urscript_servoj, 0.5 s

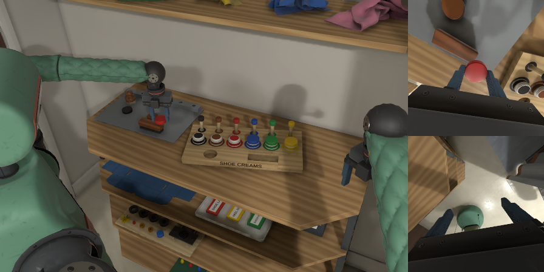R joints 70 48 -52 107 -97 115 -128, 752 -288 1080, 0 0 -100, 0 -100 0, 110. L joints 77 84 -86 115 84 -83 77, 613 560 892, 0 1 -100, 73 -69 0, 48. Torso joints 640. Camera 101 -636 1773, 41 68 -61, 84 -54 -5
servoj([1.2292, 0.8426, -0.9095, 1.8600, -1.6927, 2.0107, -2.2284]) # right
rq_move(0) # right
servoj([1.3419, 1.4698, -1.4926, 2.0000, 1.4747, -1.4403, 1.3500]) # left
rq_move(144) # left
set_torso([0.640])

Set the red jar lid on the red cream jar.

servoj([1.2337, 0.8415, -0.9074, 1.8608, -1.6885, 2.0158, -2.2253]) # right
servoj([1.4150, 1.2522, -1.5391, 1.9647, 1.4687, -1.4780, 1.5306]) # left
rq_move(158) # left
set_torso([0.636])
